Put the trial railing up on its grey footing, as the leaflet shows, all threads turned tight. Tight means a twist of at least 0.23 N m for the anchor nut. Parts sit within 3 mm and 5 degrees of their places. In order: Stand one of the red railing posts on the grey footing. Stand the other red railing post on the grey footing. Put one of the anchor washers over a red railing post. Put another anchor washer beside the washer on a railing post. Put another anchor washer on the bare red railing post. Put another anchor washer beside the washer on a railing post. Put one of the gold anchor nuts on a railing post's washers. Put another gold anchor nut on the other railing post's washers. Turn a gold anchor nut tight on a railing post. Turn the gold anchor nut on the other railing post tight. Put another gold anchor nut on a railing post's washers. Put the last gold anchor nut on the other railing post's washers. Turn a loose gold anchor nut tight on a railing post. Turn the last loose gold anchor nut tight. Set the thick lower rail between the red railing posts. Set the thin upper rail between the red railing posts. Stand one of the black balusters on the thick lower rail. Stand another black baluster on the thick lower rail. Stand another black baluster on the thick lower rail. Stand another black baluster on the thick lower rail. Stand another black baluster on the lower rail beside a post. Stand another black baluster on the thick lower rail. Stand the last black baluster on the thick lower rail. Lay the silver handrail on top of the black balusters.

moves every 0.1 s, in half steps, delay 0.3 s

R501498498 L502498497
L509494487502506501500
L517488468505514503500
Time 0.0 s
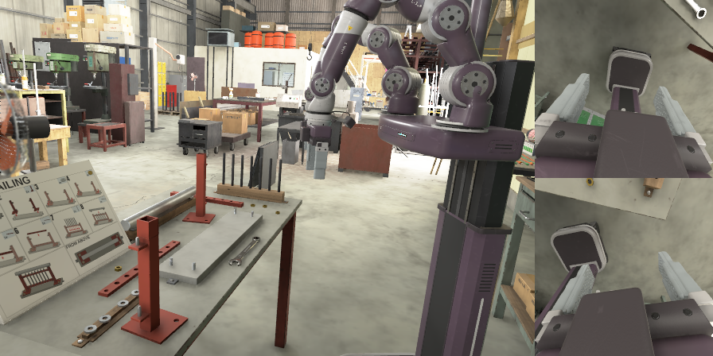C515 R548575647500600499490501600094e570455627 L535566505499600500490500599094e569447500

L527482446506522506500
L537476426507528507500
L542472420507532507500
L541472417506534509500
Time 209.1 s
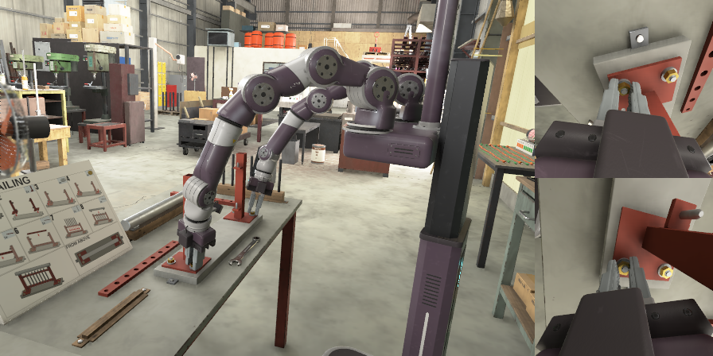C515 R492629601478596483403477497017e548521601 L457629489489596525426475562018e497514483

R503498502473610482500 L502498501487610530500
R504498501473610482500 L502498501487610530500
R504498501475610481500 L502498501489610531500
R504500501473610479500 L502498501489610531500
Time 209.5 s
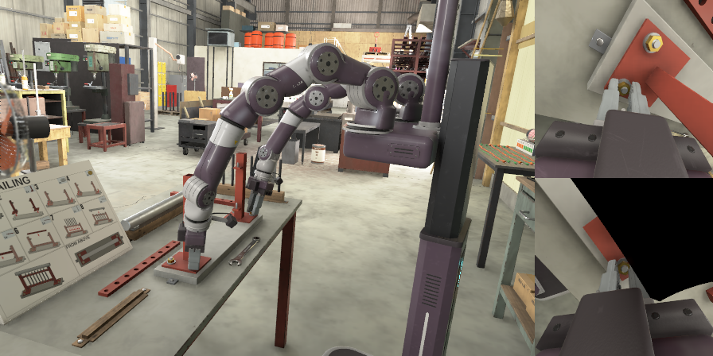C515 R492629601478596484431496572017e546519601 L457629489489596526501474597018e499515484

R503500499472610481500 L502498501487612530500
R504500498475602483510 L502500501488602528510
R504498498485562490505 L502500501493562517506
R503498499494522498500
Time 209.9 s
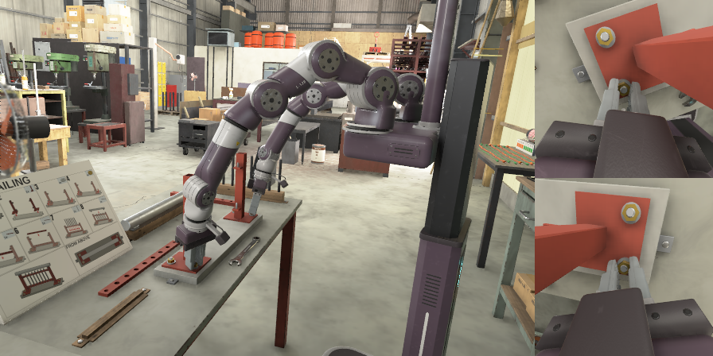C515 R492629601478596484511519598017e544517602 L457629489489596526578492562017e502517485

L502498501499502502500
hold
R502498501500498500500
R502498501502490501500 L503498499501492498500
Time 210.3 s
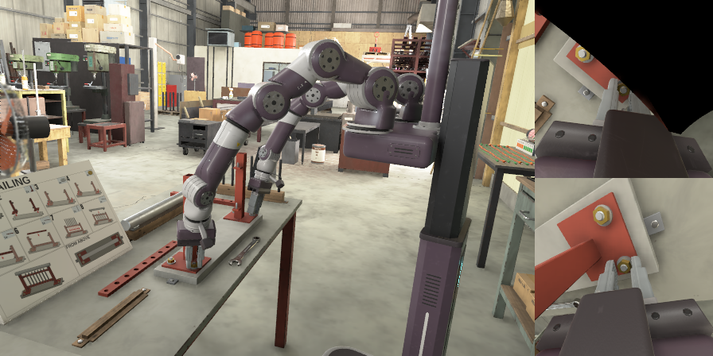C515 R492629601478596484548525584022e543516602 L457629489490596526596503528023e503518485

R502498501512452508500 L503498499505452489500
R503498499521410516500 L502496501508410477500
R503498499524392518500 L502496501512392472500
R502498501525390519500 L503498502513390470500
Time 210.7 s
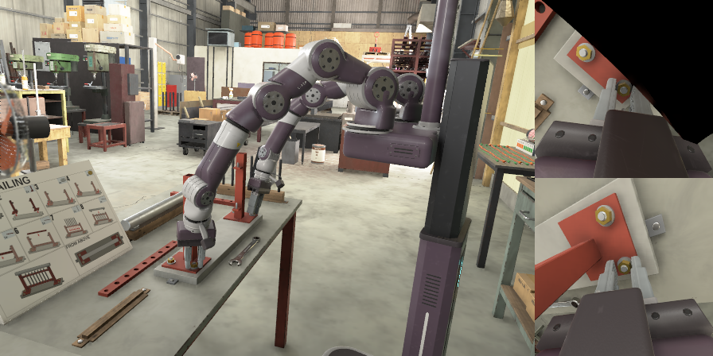C515 R492629601478596484541524588022e543516602 L457629489489596526594501535023e503518485

R502498501525388519500 L504498501513388470500
R503496499527390518500 L503498499513390470500
R504498501527390518500 L503496499513390470500
R502498501525390519500 L503498502510390471500
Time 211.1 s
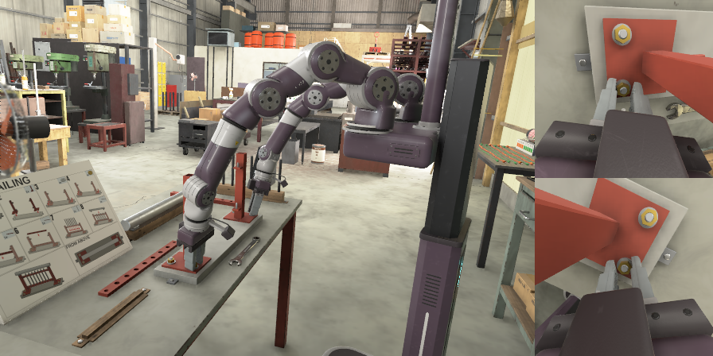C515 R492629601478596483460507591022e545518602 L457629489489596526537480591023e500516485

R503498499525388519500 L502498501510388471500
R504498501524398518492e507506497 L502496501512398472492
R502498501514438512500 L503498499508438484500
R502498501505478503500 L502496501503478495500
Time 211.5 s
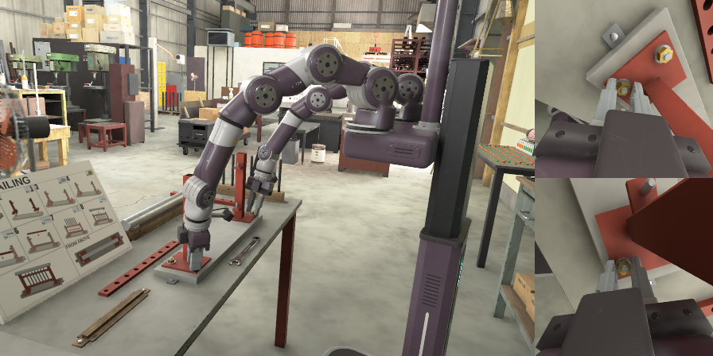C515 R492629601478596483409486539022e547520601 L457629489489596525461473588023e498514484

R502498501
R502498501498510499500 L502498501498508503496
R502498501490548493496 L502498501496548514500
R502498501480590487500 L502498501491590525500
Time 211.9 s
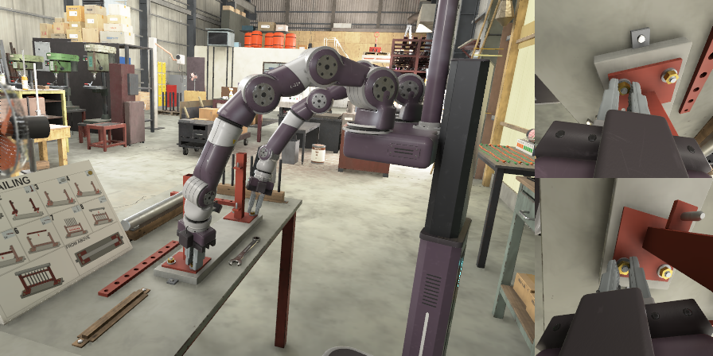C515 R492629601479596483404477488017e548521601 L457629489490596526420477556017e497514483

R502498501475608483500 L502498501489608531500
R502498501473610482500 L502498501489610531500
R503500499473610482500 L502498501487610530500
R503500499473610482500 L501498503487610530500
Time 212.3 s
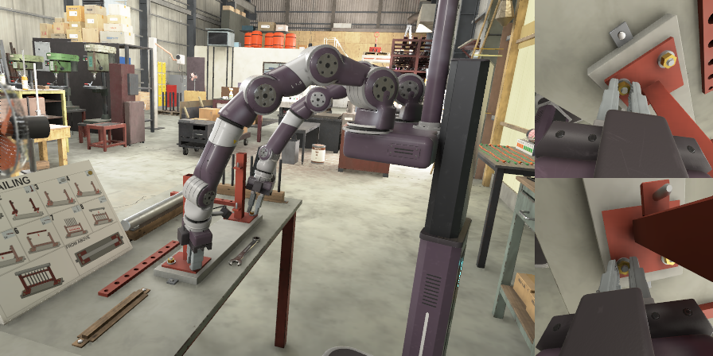C515 R492629601478596484408485536017e547520601 L457629489489596525458472586018e498514484

R504500501473610479500 L501498503489612531500
R504498501473610479500 L501498503490610529500
R504498498473612482500 L502498501487610530500
R504498498475604483510 L502498501488604528510
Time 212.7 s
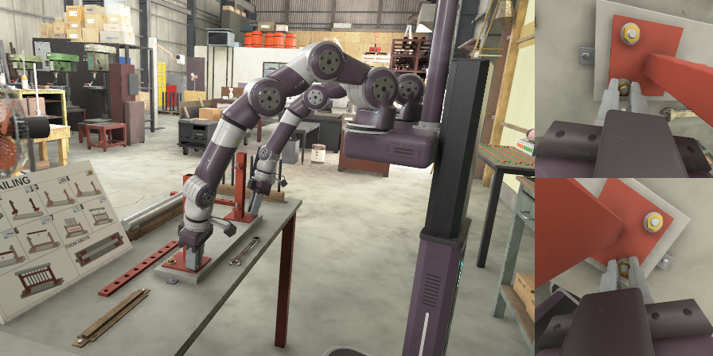C515 R492629601477596484458505590017e545518601 L457629488489596525534480592017e500516485

R504498498482562491505 L502498501493562517506
R503498499492520497500 L502500501498522506500
hold
hold
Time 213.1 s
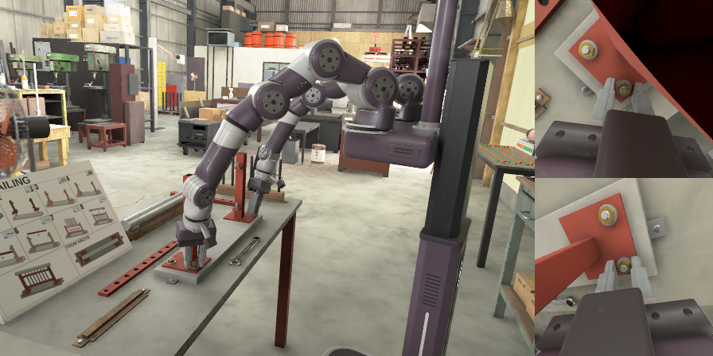C515 R492629601478596484545524586027e543516602 L457629489490596525595502531027e503518485

hold
R503498499512454508500 L504496501504458491500
R503498499522406514500 L503498499509418479500
R503498499524392518500 L503498499509406475500
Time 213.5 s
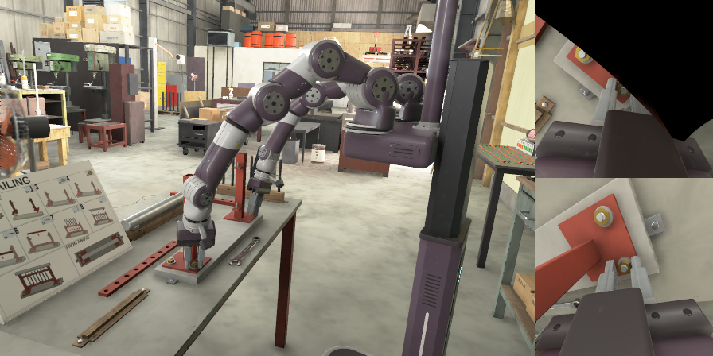C515 R492629601478596484548525584022e543516602 L457629489490596526596503527023e503518486

R502498501525390519500 L502498501509404475500
R502498501525390519500 L503498502509406475500
R503498499525390519500 L504498501511412476500
R504498501525392519500 L502496501507446486500
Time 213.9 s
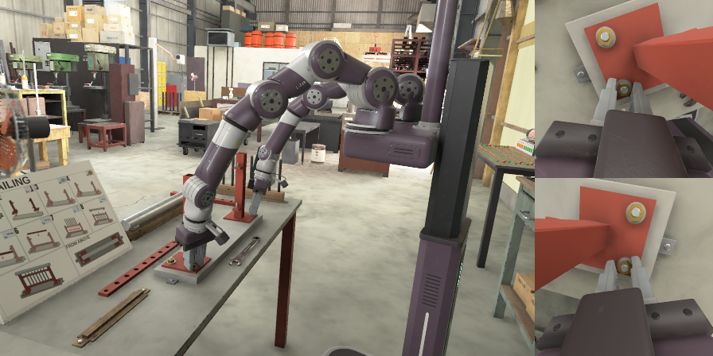C515 R492629601478596483482513598022e544517602 L457629489489596525564487576023e502517485

R503498499527392518500
R503498499527394518500e504506498
R503498502522400517478 L504498501500500500477
R503498502514438512500
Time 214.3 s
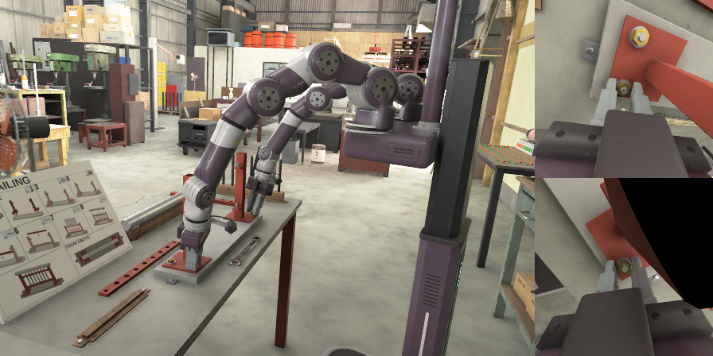C515 R492629601478596483420492559022e547519601 L457629489489596526517476596023e500516484

hold
L503498502500502500500
R502500501498506499500 L503498502499508502500
R502500501492538494500 L503498502495540511500
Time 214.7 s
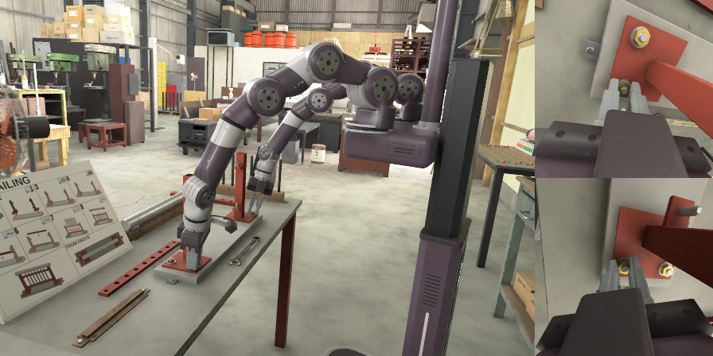C515 R492629601478596484403477493017e548520601 L457629489489596526516476596017e500516484

R502500501483572489500 L503498502495568518500
R503500499480586487500 L503500502496550514500
R503500499478590486500 L503500502497520505500
R503500499478588486500
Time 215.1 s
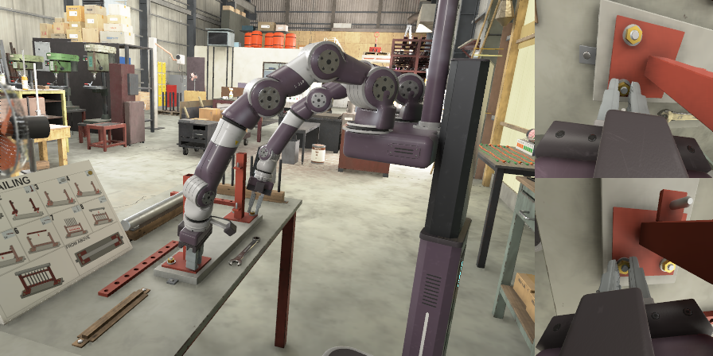C515 R492629601478596484402479506017e548520601 L457629489489596525529479593017e500516485

R503500499478588486500
R503500499479588484500
R503500499478582486500
R503500499486550493500
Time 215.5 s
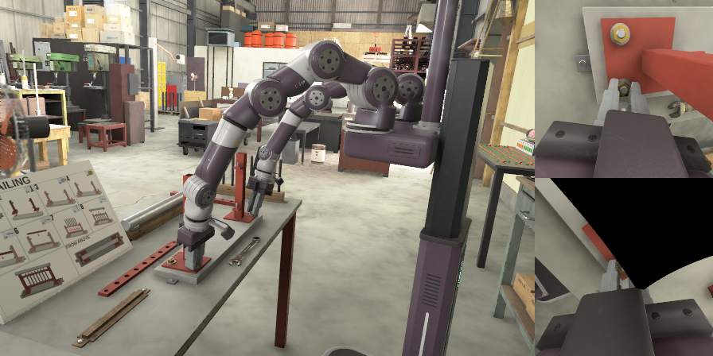C515 R492629601477596484433496574016e546518601 L457629489489596525550484585017e501516485

R503500499492518497500
hold
hold
R503500499498502499500 L502500501499518504500
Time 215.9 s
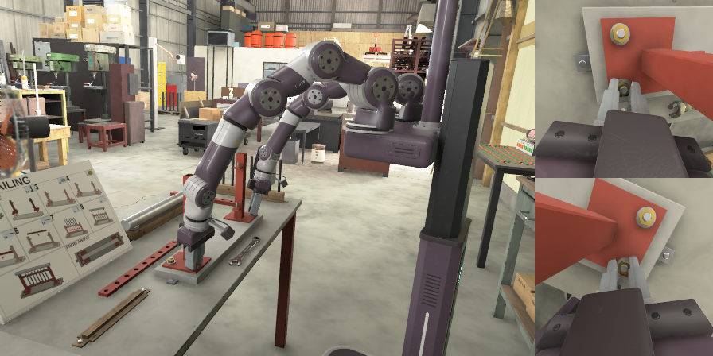C515 R492629601477596484473509596017e544517602 L457629489489596525550484585017e501516485

L502500501499534509500
L502500501498526506500
hold
hold
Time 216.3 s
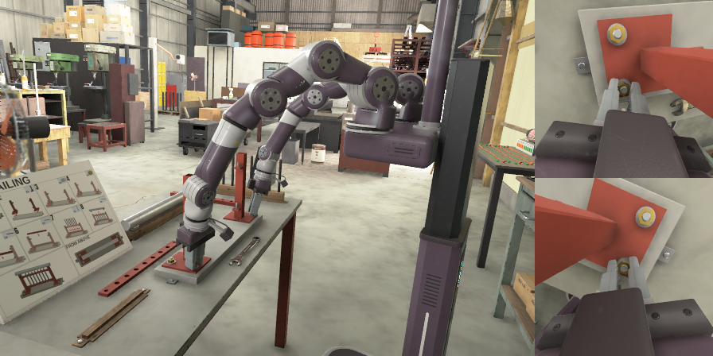C515 R492629601478596484473510596017e544518602 L457629489489596525554484583017e501516485

R503500499498502499510 L502500501502502501510
R503500499498502499507 L502500501502502501506
R503498499
L502496501499500502500
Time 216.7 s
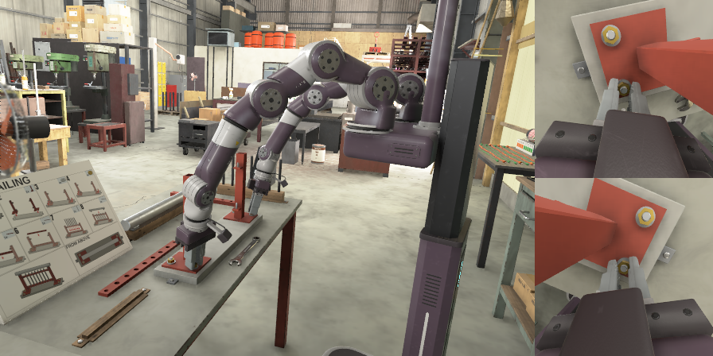C515 R492629601478596484474510596017e544518602 L457629489490596525563487576023e501517485

hold
hold
hold
R502472501 L507468500500504500500
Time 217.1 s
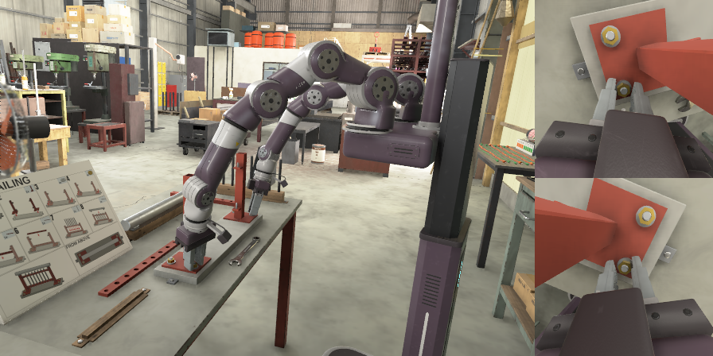C515 R492629601478596483475511596024e544518602 L457629489489596526564487576024e501517485

R502444501 L514434500500508500500
R502416501 L528404502501518503500
R504396501 L543386504501528506500e520388499
R503384499 L550380504501534506500
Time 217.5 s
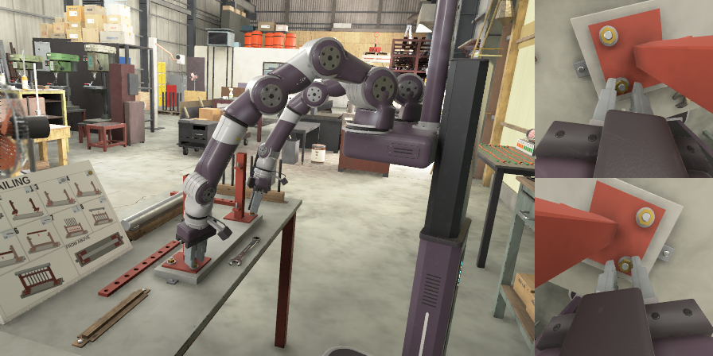C515 R492625601478596483475511596024e544515602 L458625489490596526565487575024e502514485

R502386501 L553386504501536503500
R502386501 L554392505501536503500
R500384500 L552390506502536504500
R503386499 L554390505504538505500
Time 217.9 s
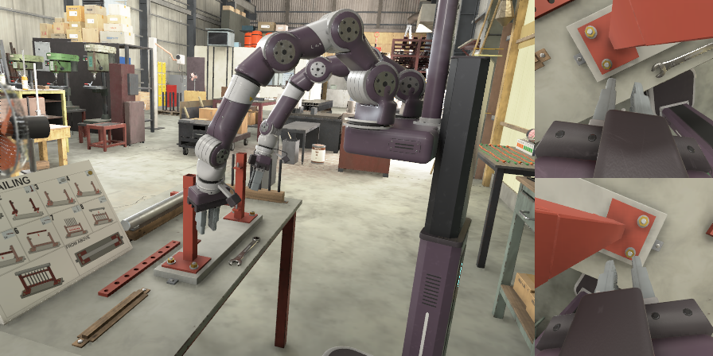C515 R492603601478596484475511596024e545495602 L467601489491596528580491559024e507490485

R502386501 L557388505504538505500
R502400501 L556390506504538505500
R502416501 L553392507504538505500
R502440501 L548402503503534502500
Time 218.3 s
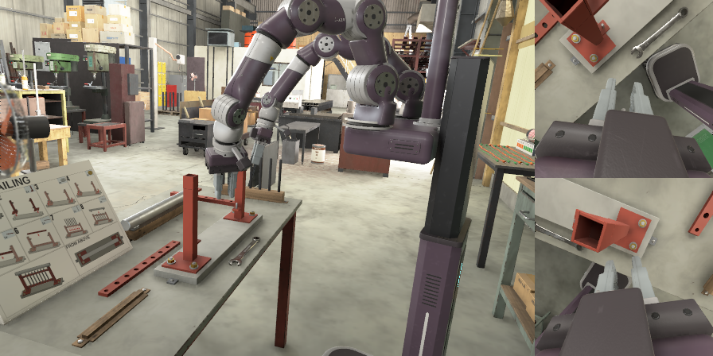C515 R492581601478596484475510596024e550474600 L476580490494595530592494538024e519469486

R502462501 L541416503503528502500
R500480500500500500500 L531438504503522502500
L522460503502514501500
L513478502
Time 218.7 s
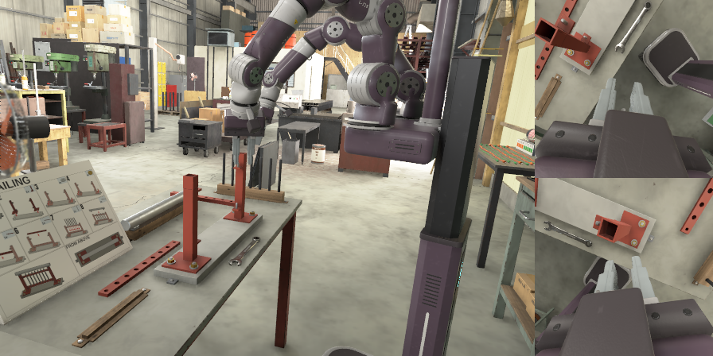C515 R492563601478596484475511596024e556462599 L488557491498595533599499512024e533452490

R504498501 L506492502501502498500
hold
hold
hold
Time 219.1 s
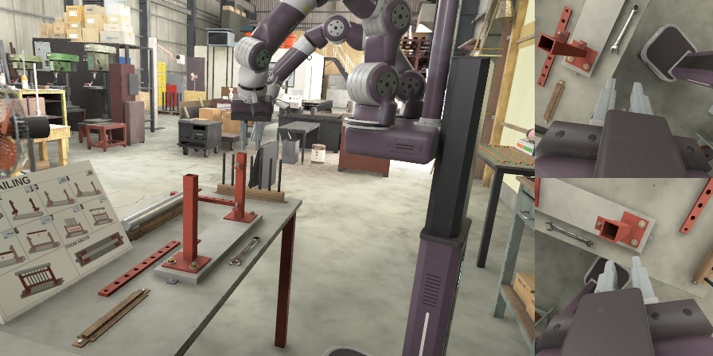C515 R492560601478596484475511596024e556461599 L492548491500594534600500501024e540447492

B506501504
B517504510
B528507516
L491502503 B537510522
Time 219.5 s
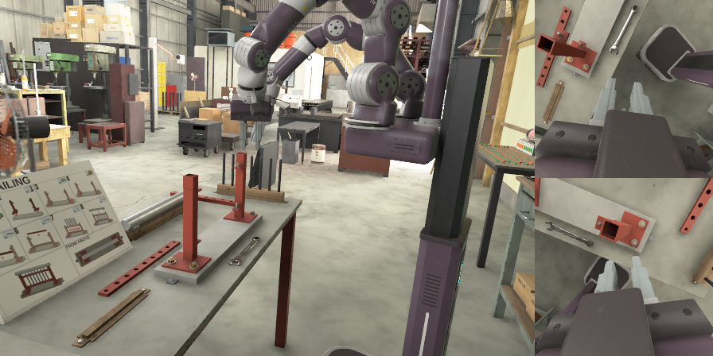C515 R492560601478596484475511596024e557461599 L492548491500594534600500501024e539447492

B546512528
B552514532
B556515534
B557516534
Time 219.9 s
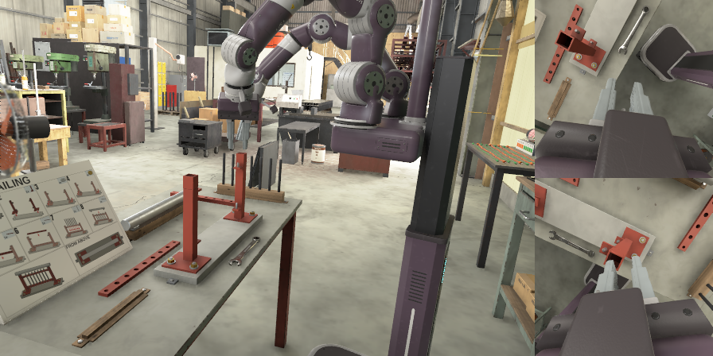C515 R475560598479596482469510594024e542461600 L482547489498594534600500506024e530447492

B557516534
B553514532
B546512528
B539511524
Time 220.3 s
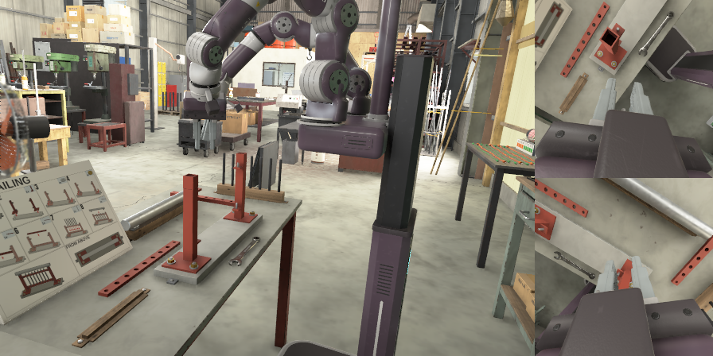C515 R444560591481596480459511591024e512461600 L462547483495594534599500517024e511447491

B530508518
R507496500 B519504511
B508502505
hold
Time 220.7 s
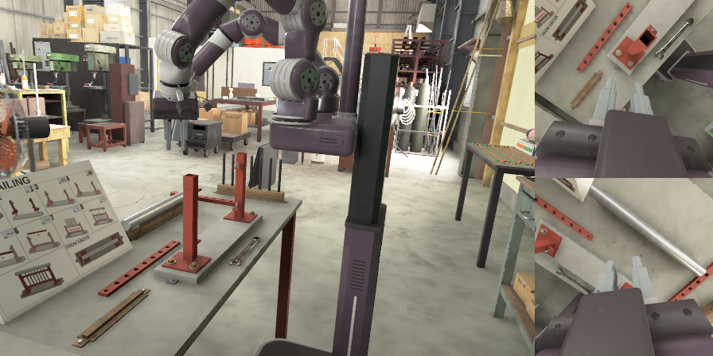C515 R421561583483596479452511587024e486461597 L447548476492594533597499525024e495447489

hold
hold
hold
hold
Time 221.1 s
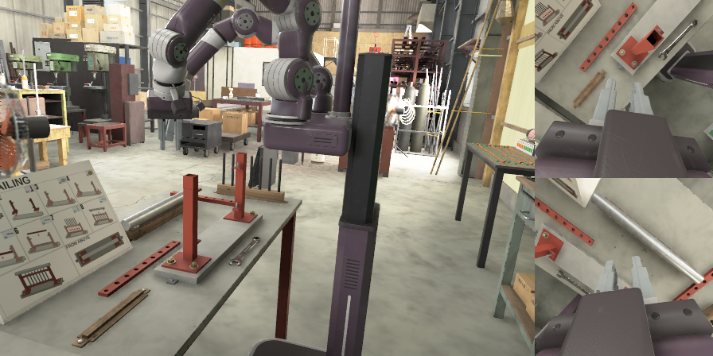C515 R418560581483596479451510586024e480461596 L446547475491594533596500526024e491447488

hold
hold
hold
R511512527499508497530
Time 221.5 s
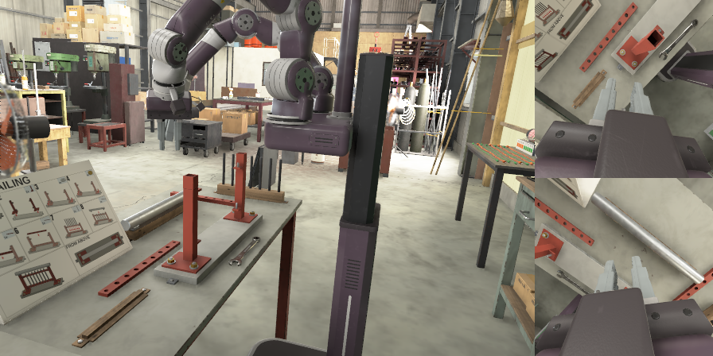C515 R417561581483596479451511586024e480461596 L445548475492594533597499526024e491447488

R517530557502516494500
R524544583504524491500
R530554602503530488500 L501498503
R535558610504532486500
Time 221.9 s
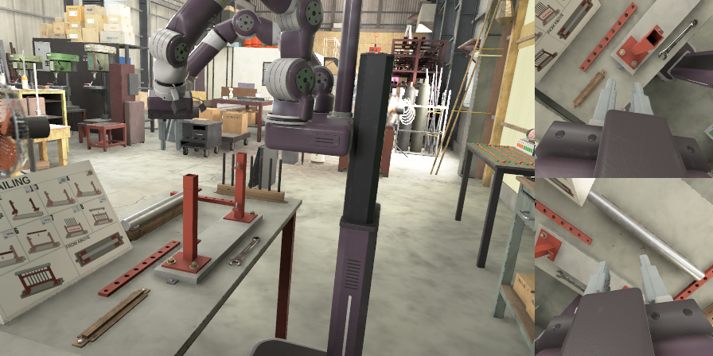C515 R419563585484596479455511588054e480462597 L446547475491594533597500526024e491447488

R535560610506534487500
R535560610507534490500
R535558610507534490500
R535558610509534489500
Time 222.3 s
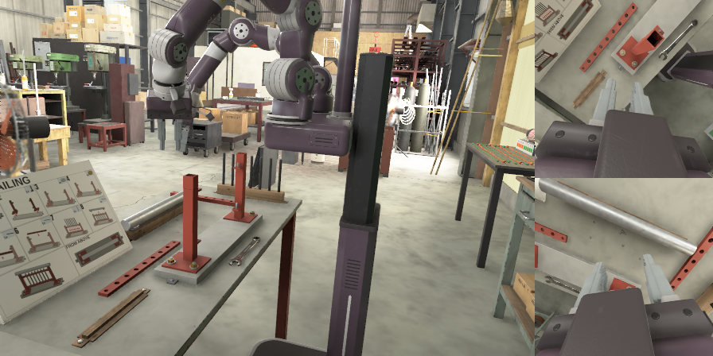C515 R425575607489598485477512597054e478467607 L445547475491594533597500526024e491447488

R533558609509534489500
R533562609508534491500
R533562606510532492500
R530560592509528494500
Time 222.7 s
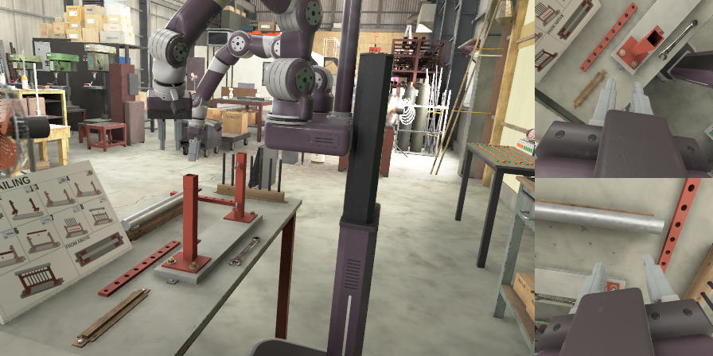C515 R432588631494600492503508600054e476476620 L445547475491594533597500526024e491447488

R523558573508524496500
R515548546507516497500
R508534520
R503518507
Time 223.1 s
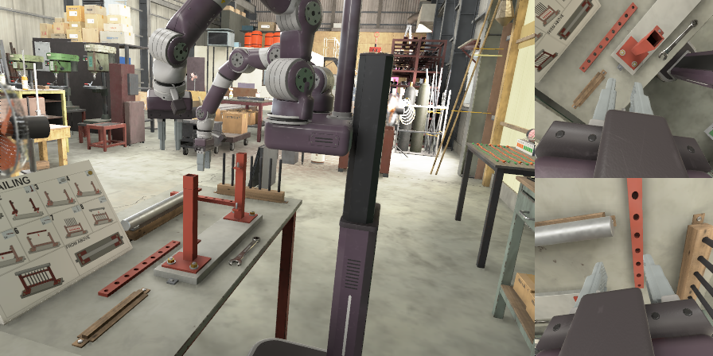C515 R438602652499600497527503596054e476489633 L445547475491594533597500526024e491447488

R501504503
hold
R503498499502502501500
hold
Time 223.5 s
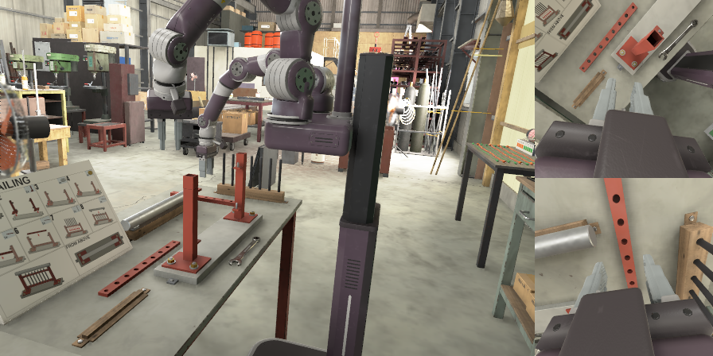C515 R439609657500600499531501595054e476497636 L445547475491594533597500526024e491447488

R501498498500500500500
hold
R502502501
R502522501
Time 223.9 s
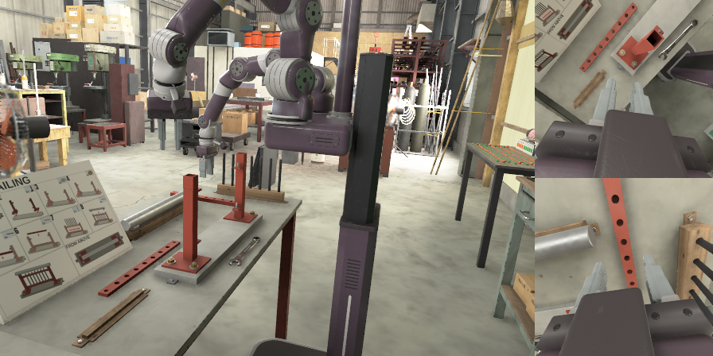C515 R439609657500600500532500595054e476497636 L445547475491594533597500526024e491447488

R503546499
R503564499
R503574499
R503576499
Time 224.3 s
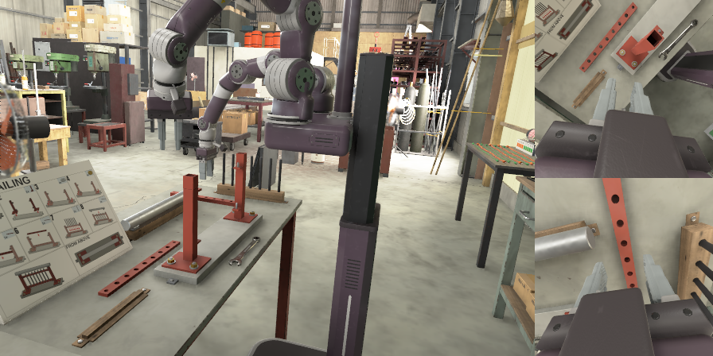C515 R439612657500600500532500595054e476499636 L445547475491594533597500526024e491447488

R502570501
R503554499
R503536499
R502520501
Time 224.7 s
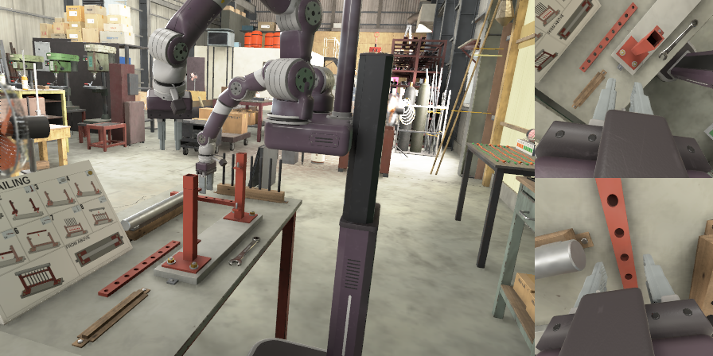C515 R439629657501600500532500595054e476515636 L445547475491594533597500526024e491447488

R502510501500498500500
R503504499
R500500500
hold
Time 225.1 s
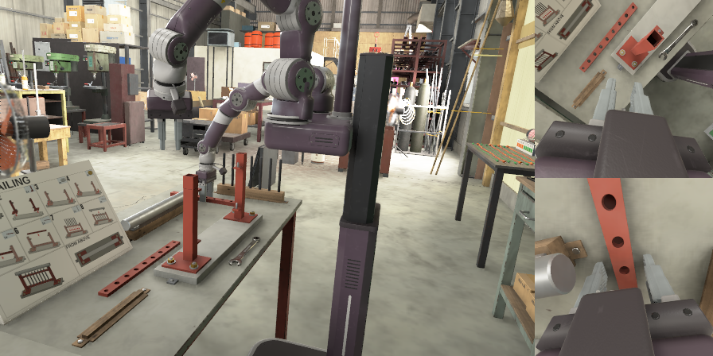C515 R439636657501600500531500595054e477525636 L445547475491594533597500526024e491447488

R502498501500500500460
R503498499500500500460
R503498499502500501460
R501498498500500500490
R501498498500500500490
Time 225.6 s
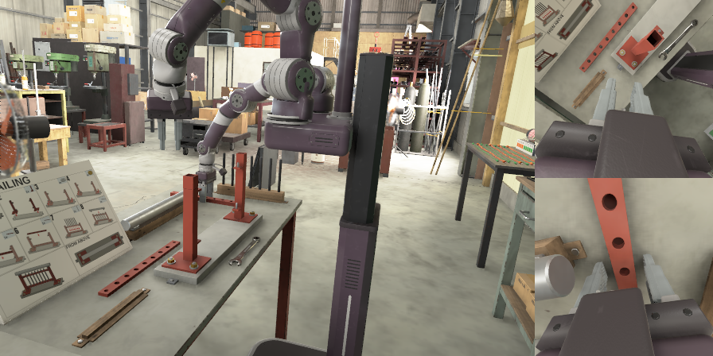C515 R439637657501600500531500595049e478526636 L445547475491594533597500526024e491447488

R501498498500500500490
hold
hold
hold
hold
